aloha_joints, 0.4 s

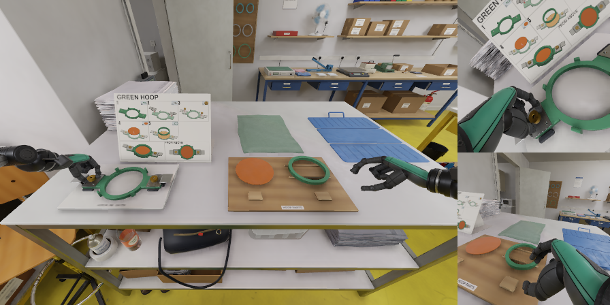R joints 81 101 -100 102 154 -29 -40, 432 -413 121, 21 58 -79, 97 0 26, 44, tips 15 17 124, 24 76 125, 6 76 125, -10 41 66, -21 39 60. L joints 68 80 -83 79 94 -38 -9, 506 515 46, 1 1 -100, -100 9 -1, 3, tips 0 -34 124, 29 -59 124, 7 -44 70, -10 -42 62, -21 -41 56. Torso joints 425. Base. Head 0 38. Camera 87 -1 497, 79 0 -62, 0 -100 0
[1.189, 1.400, -1.441, 1.385, 1.647, -0.662, -0.158, 0.03, 0.000, -0.034, 0.124, 0.029, -0.059, 0.124, 0.007, -0.044, 0.070, -0.010, -0.042, 0.062, -0.021, -0.041, 0.056, 1.408, 1.763, -1.748, 1.776, 2.694, -0.511, -0.698, 0.46, 0.015, 0.017, 0.124, 0.024, 0.076, 0.125, 0.006, 0.076, 0.125, -0.010, 0.041, 0.066, -0.021, 0.039, 0.060, 0.425, 0.000, 0.000, 0.000, -0.001, 0.664]

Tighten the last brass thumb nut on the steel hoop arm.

[1.188, 1.399, -1.441, 1.384, 1.650, -0.660, -0.162, 0.17, 0.011, -0.025, 0.124, 0.020, -0.070, 0.125, 0.007, -0.044, 0.070, -0.010, -0.042, 0.061, -0.021, -0.041, 0.056, 1.408, 1.763, -1.748, 1.776, 2.695, -0.512, -0.699, 0.46, 0.014, 0.017, 0.124, 0.024, 0.077, 0.125, 0.006, 0.076, 0.125, -0.010, 0.040, 0.066, -0.021, 0.039, 0.059, 0.425, 0.000, 0.000, 0.000, -0.001, 0.663]
